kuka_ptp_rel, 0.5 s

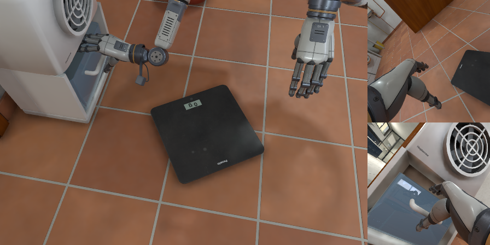R joints 3 11 9 42 91 75 -46, 278 -522 170, 1 -79 -61, 1 -61 79, 96, tips 15 -12 123, 21 106 124, 4 106 125, -13 107 122, -28 104 102. L joints 6 14 -34 130 -7 -97 35, 371 72 340, 0 0 -100, -100 0 0, 96, tips 15 12 123, 21 -106 124, 4 -106 125, -13 -107 122, -28 -104 102. Torso joints 58. Camera 893 -107 920, -50 -9 -86, -18 98 0

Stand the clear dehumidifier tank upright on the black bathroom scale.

R: PTP_REL {A1 0.40, A2 1.27, A3 0.90, A4 -0.63, A5 0.90, A6 -2.30, A7 -0.56}
